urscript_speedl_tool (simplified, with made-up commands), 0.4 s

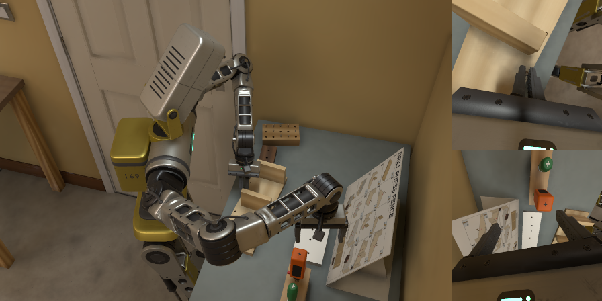R 193 1128 733, 0 100 0, -100 0 4, 104. L -8 1405 1121, -6 93 -37, -99 0 16, 6. Base. Camera 1445, -4 73 69, 100 5 0

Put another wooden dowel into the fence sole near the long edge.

right: speedl(in_tool([0.000, 0.000, 0.000, 0.00, 0.00, 0.00]), a=5)
right: rq_move(15)
left: speedl(in_tool([0.008, 0.000, -0.018, -0.01, 0.01, 0.01]), a=5)
left: rq_move(204)
set_base([0.000, 0.000, 0.000])
